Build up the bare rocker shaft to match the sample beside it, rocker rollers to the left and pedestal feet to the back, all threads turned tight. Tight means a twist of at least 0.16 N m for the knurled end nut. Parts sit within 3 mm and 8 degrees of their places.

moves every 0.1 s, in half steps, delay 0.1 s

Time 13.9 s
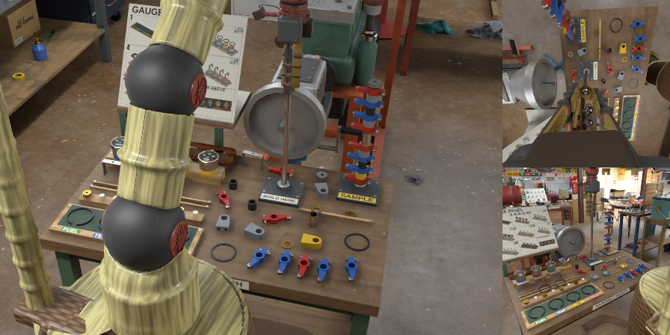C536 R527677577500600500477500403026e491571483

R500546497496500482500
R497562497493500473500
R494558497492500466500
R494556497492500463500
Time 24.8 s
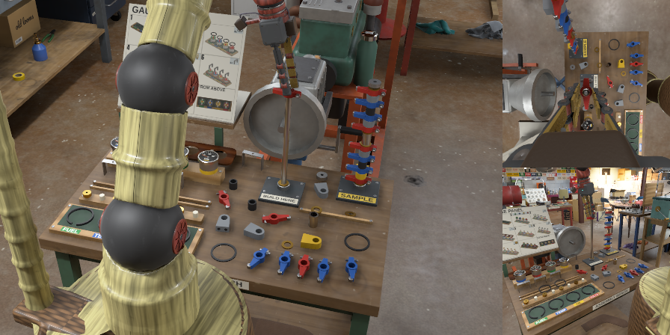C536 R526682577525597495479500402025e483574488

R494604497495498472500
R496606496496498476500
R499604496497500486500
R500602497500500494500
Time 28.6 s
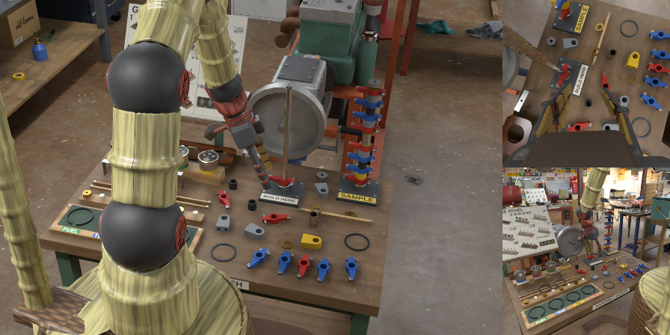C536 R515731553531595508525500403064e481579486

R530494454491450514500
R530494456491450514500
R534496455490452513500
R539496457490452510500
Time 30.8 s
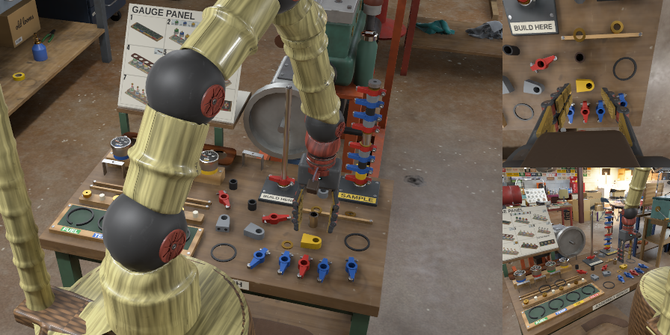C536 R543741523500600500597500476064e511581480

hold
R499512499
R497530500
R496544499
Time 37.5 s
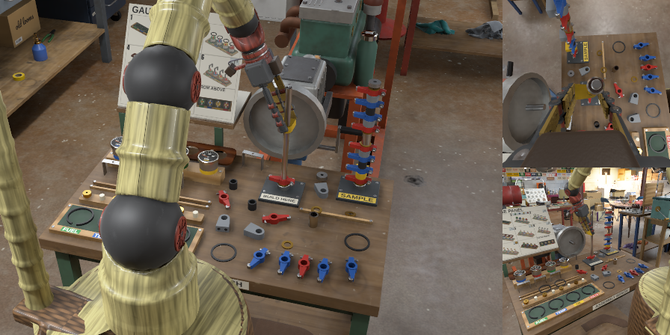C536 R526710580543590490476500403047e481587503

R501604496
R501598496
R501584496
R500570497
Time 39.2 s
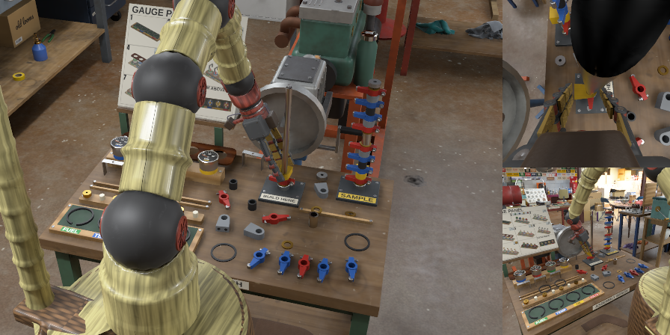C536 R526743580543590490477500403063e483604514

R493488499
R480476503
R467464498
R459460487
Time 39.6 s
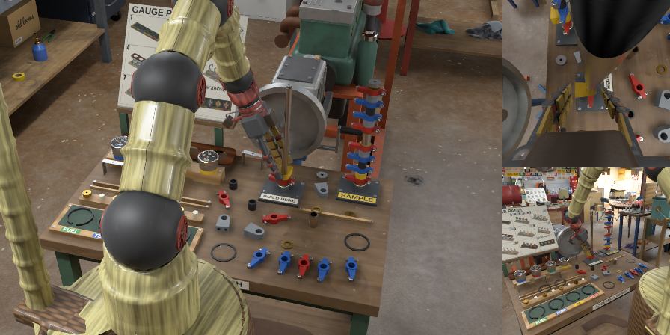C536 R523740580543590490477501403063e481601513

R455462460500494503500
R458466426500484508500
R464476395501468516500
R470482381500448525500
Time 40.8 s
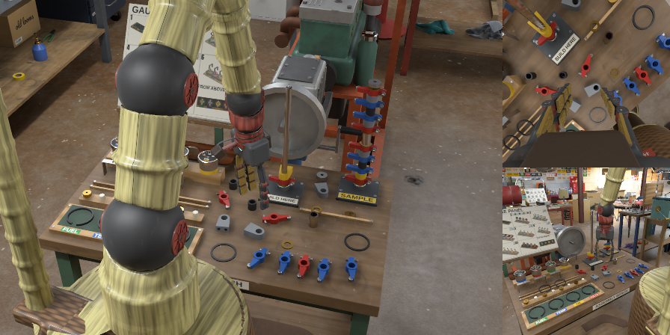C536 R509731533506600505562500421063e488570480

R510526395490446510500
R512534410494462506500
R509534432497478500500
R508530456499490499500
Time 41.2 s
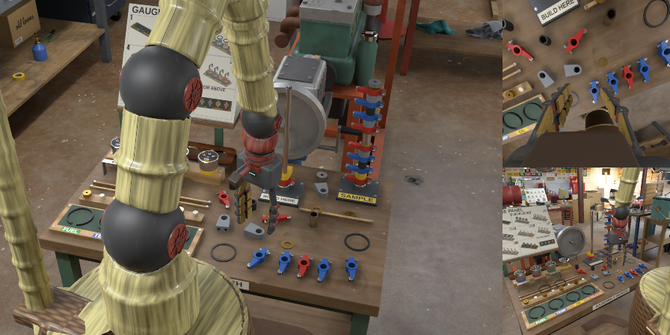C536 R511737514499600501584501445063e494571478

R505520473
R504508487
hold
R500496497
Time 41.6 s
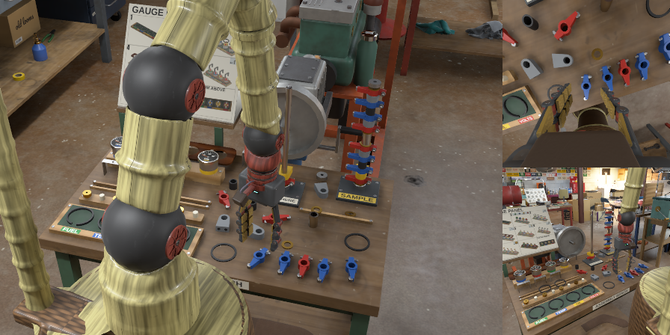C536 R512741509500600500585500447063e496573478

hold
hold
hold
R499496499
hold
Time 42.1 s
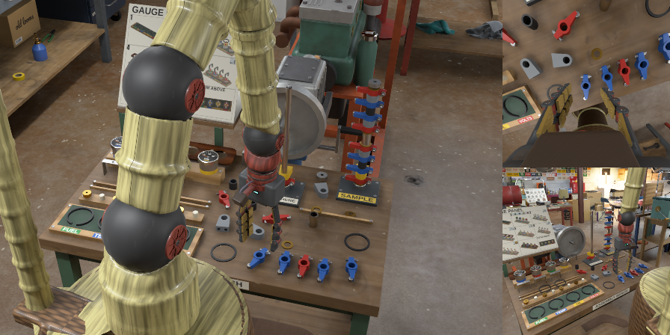C536 R511741509500600500585500447063e496572478

hold
hold
R499508499500500500480
R499520499
R500534500
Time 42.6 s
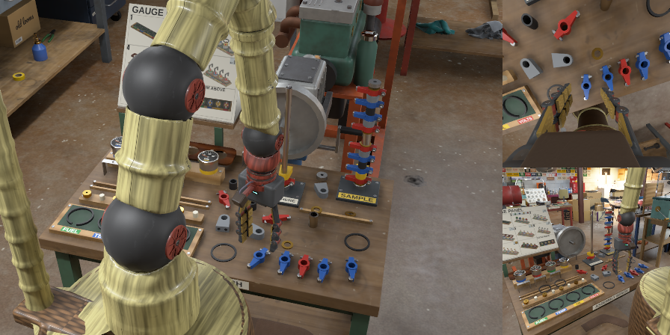C536 R511743509500600500585500447063e496574480

R501538499
R500534497
R500524497
R500512497
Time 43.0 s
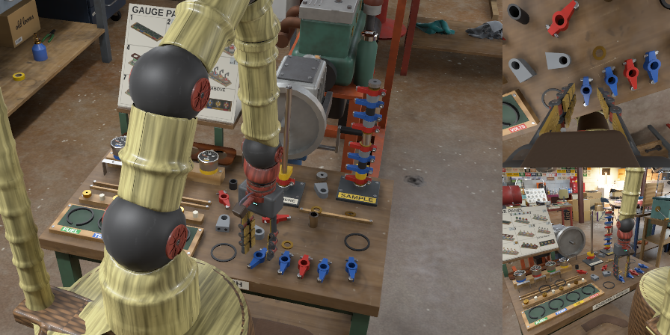C536 R511750509500600500585500447043e499580485

R500504497
R500500500
hold
hold
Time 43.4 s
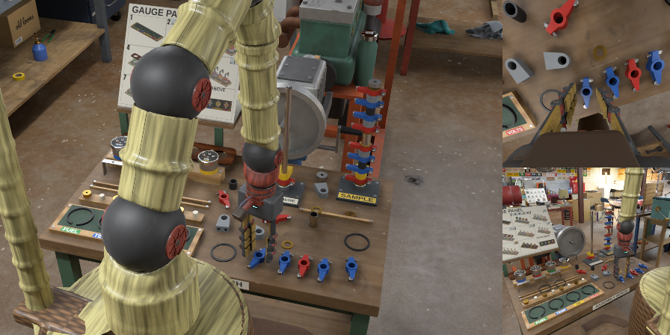C536 R511752509500600500585500447043e500581486

hold
R500498497500500500472
R500500497
hold
R501500499
hold
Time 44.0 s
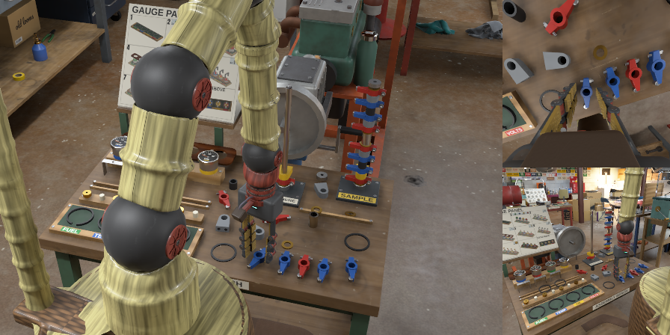C536 R511752509500600500585500447036e500581486

R500498497
hold
hold
hold
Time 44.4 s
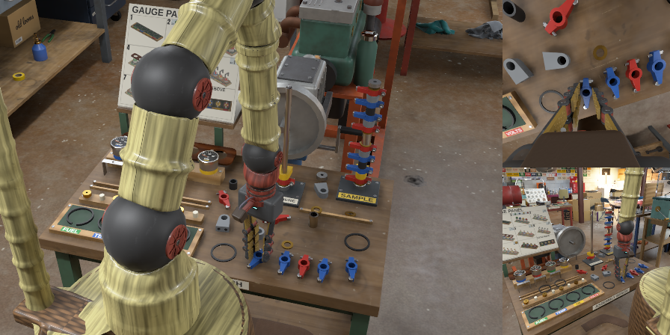C536 R511752509500600500585500447025e500581486

hold
R500478500
R503454506
R508426523500506500500
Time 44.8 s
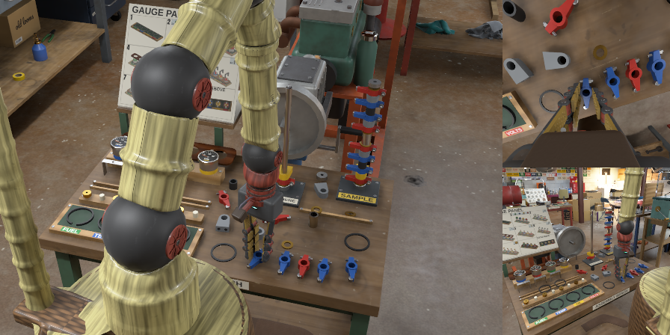C536 R511750509500600500585500447025e498578484

R512410541500514500500
R518396561500526500500
R519390571499540501500
R522386577499554501500
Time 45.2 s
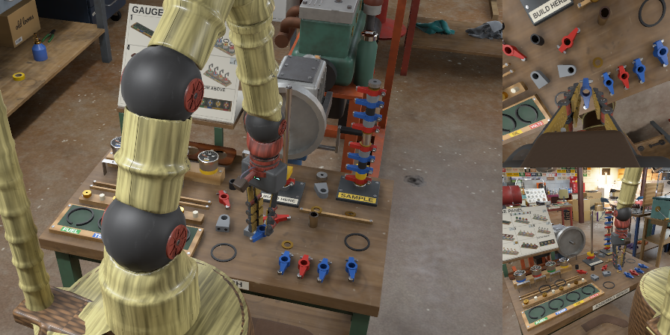C536 R514731519500600500577500437025e492567474

R522386579501564501500
R519388579501568501500
R519392579500570500500
R518392581500570500500
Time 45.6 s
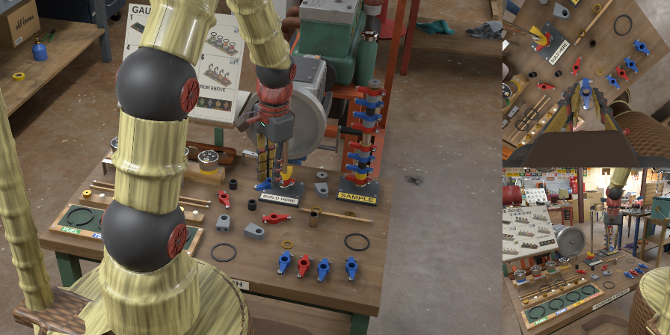C536 R518708536500600500542500409025e488562470

R518392581500568500500
R516388579501564501500
R518386575503558500500
R519392577503544500500
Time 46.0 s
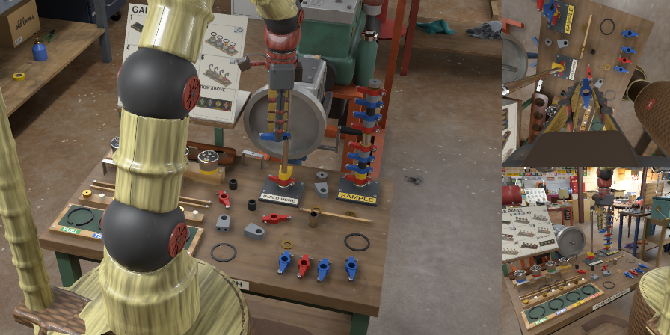C536 R521686553500600500496500400025e486561470

R520404578500530500500
R520432578500516500500
R520460575
R514484560
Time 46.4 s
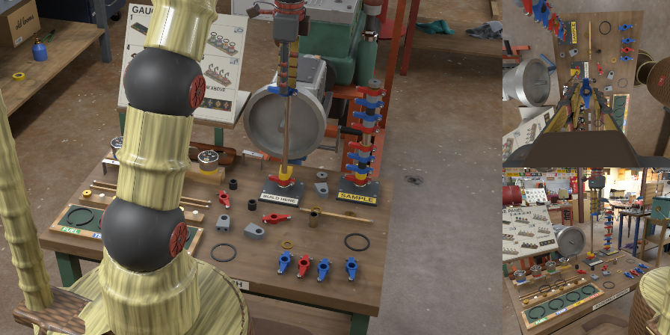C536 R525669569500600500476500403025e489565478

R509492541
R504496518
hold
hold
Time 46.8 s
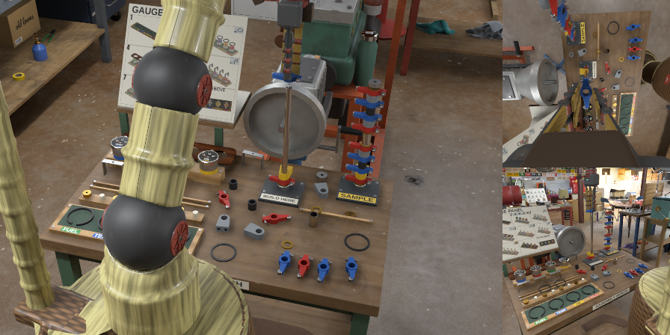C536 R527668577500600500477500403025e490568482

hold
hold
hold
R503498497
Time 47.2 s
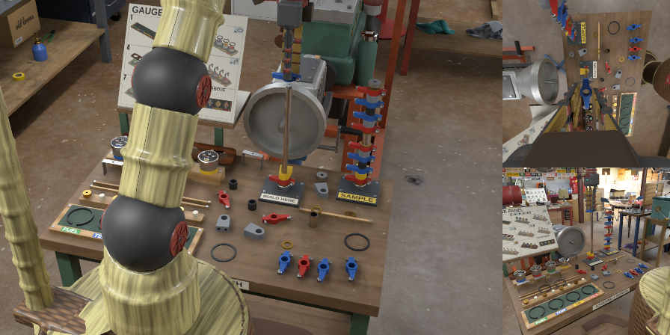C536 R527668577500600500477500403025e490568482

hold
hold
hold
R503506497
R504514496
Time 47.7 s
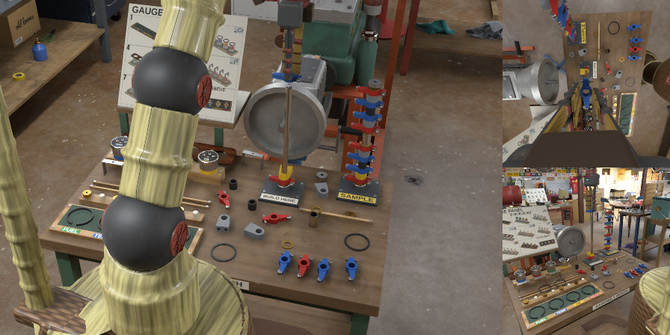C536 R527668577500600500477500403025e490568482

R504518496
R503516497
R500518497
R500526497
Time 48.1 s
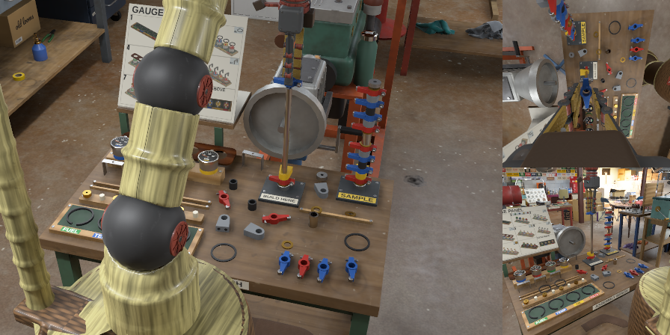C536 R528672577500600500477500403025e491569483

R500542497499498496500
R500560497499498490500
R499562499496500479500
R496558499495500469500
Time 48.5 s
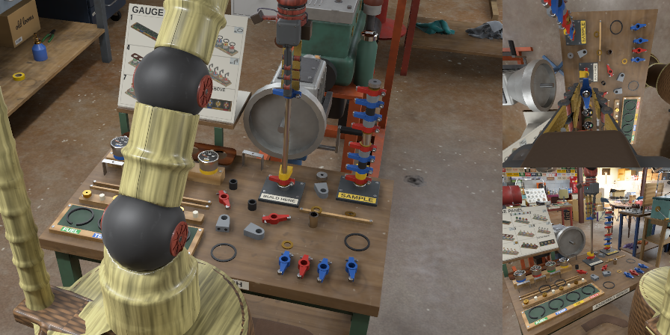C536 R527683577505600499477500403025e489572487

R493556499492500463500
R493558499492500463500
R494564500492500463500
R496574499495500469500
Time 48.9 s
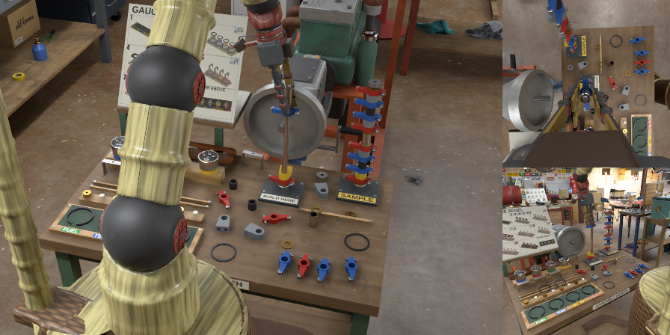C536 R526695577532594493477500403025e482577495

R497590497496500482500
R500604497
R501610499
R501604496
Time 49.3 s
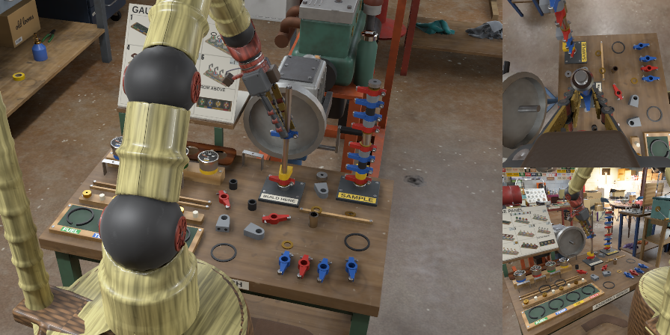C536 R526715577543590490477500403025e481588504

R500590497
R500574497
R500554497
R500534497
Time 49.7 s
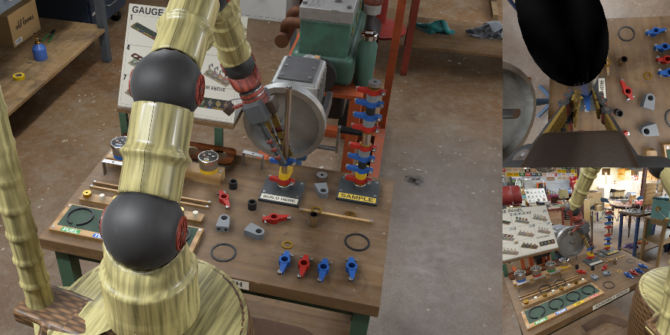C536 R526734577542590490477500403025e483597511

R500514497
hold
hold
hold
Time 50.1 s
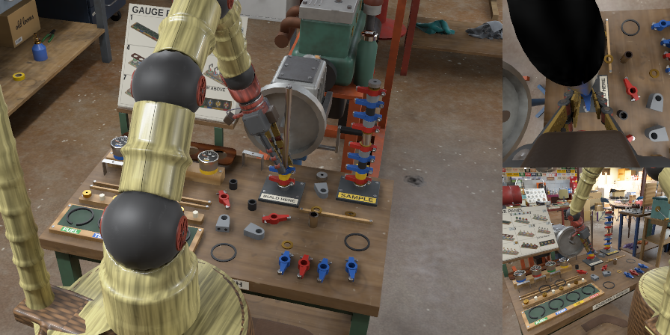C536 R526737577543590490477500403025e483598511

hold
hold
R500494497
hold
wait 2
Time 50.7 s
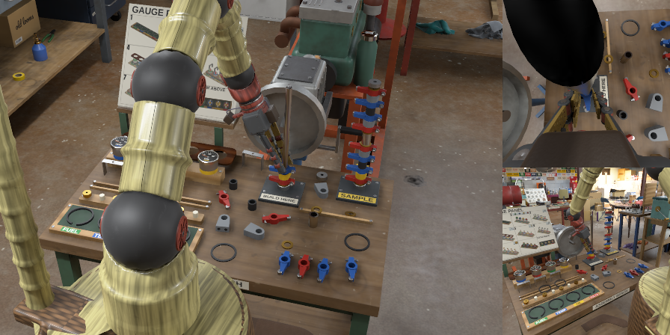C536 R526737577543590490477500403025e483598511

R500496497500510500500
R499496499500516500500
R499496499500514500500
hold
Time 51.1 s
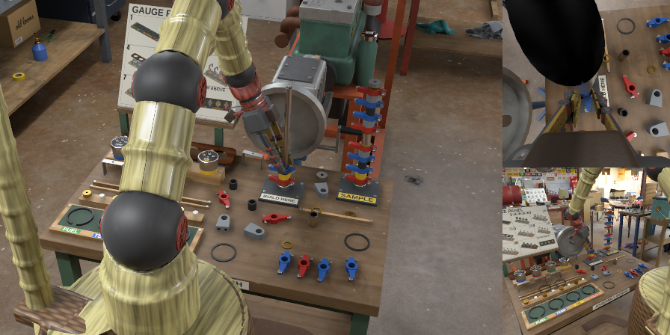C536 R526737577542590487470500405025e483600512

hold
R501498496500500500516
hold
hold
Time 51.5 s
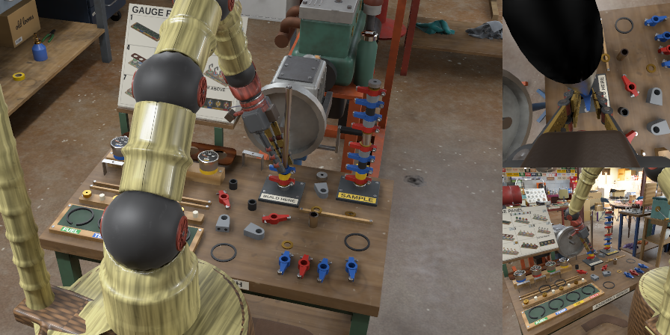C536 R526737577542590486469500405025e483600513

hold
hold
hold
hold
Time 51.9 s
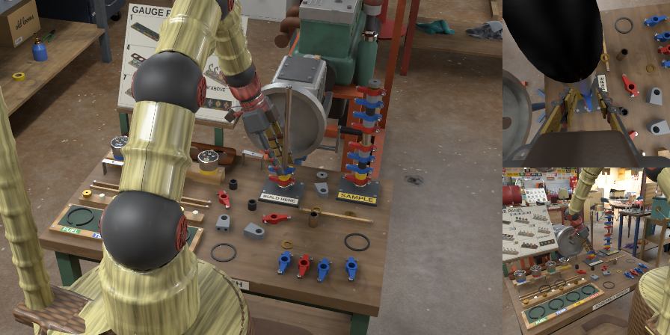C536 R526737577542590486469500405041e483600512

hold
hold
R501496499500500500474
hold
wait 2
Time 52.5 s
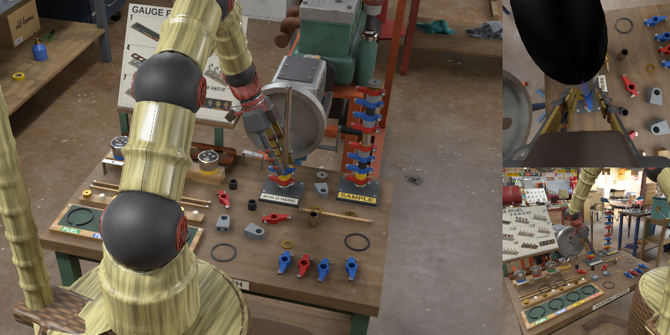C536 R526737577542590486469500405040e483600513

hold
hold
hold
hold
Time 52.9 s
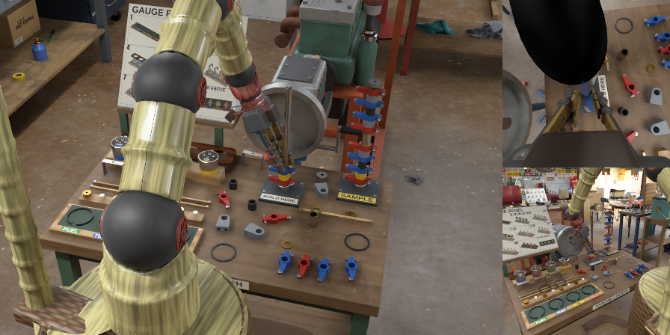C536 R526737577542590486469500405025e483600513

hold
hold
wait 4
R501492496
R501490496
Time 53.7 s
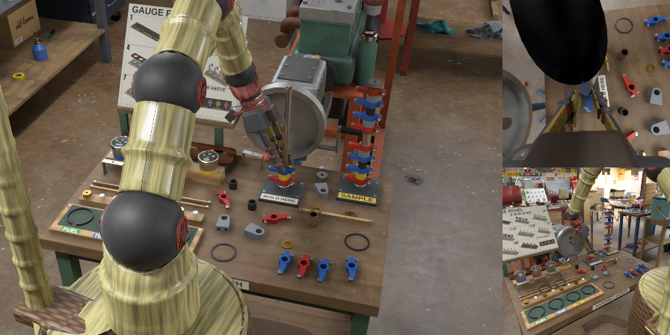C536 R526737577542590486469500405025e483600512

R501490499501510501500
R501494499501520501500
R501498499500518500500
R500502497
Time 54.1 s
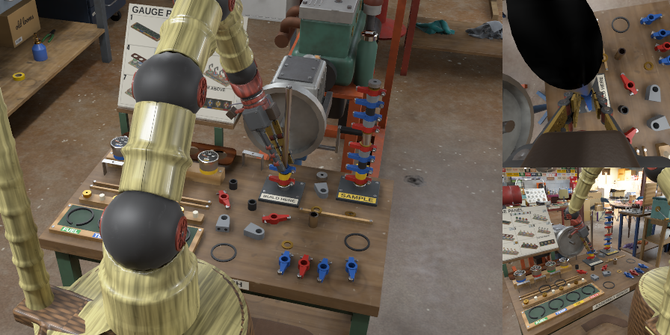C536 R526736577540590483461500408025e484601513

hold
hold
hold
hold
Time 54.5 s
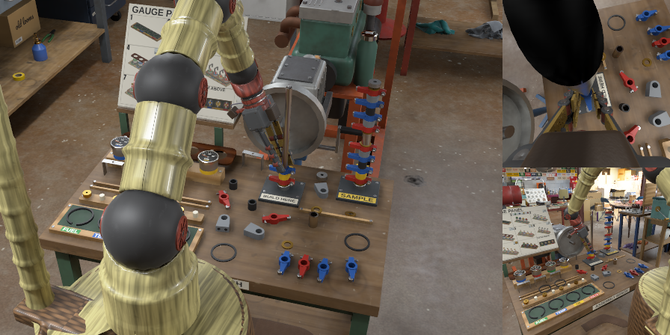C536 R526737577540590482460500408025e484601514

R503498497500500500516
hold
R501496499
hold
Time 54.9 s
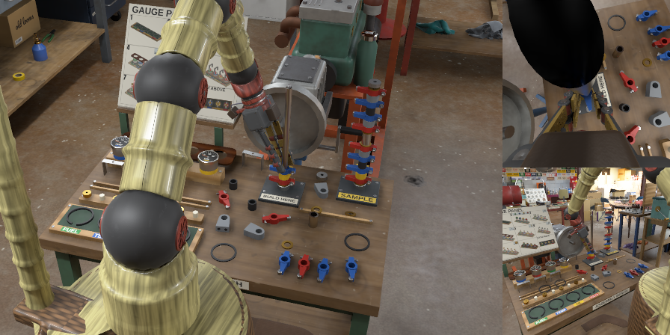C536 R526737577540590482460500408026e484602514

hold
hold
hold
hold
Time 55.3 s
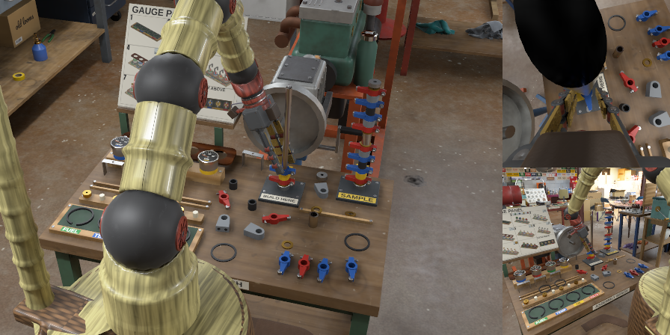C536 R526737578540590482460500408041e484602514

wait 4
R484484504
R466472511
R443462516501500501500
R428466512504502507500
R412486499512508527500
